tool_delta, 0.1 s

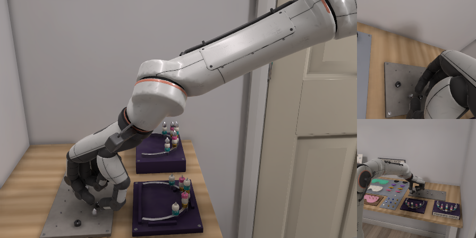R -156 418 601, -1 100 0, -89 0 46, 2, tips 24 49 155, 25 85 157, 9 61 105, -14 57 94, -31 56 84. Base. Camera 440, 0 36 93, 100 -1 0

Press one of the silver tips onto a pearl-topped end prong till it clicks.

R500499500500500500499t500500500i500499501m500500500r500500500l500500500 B500500500
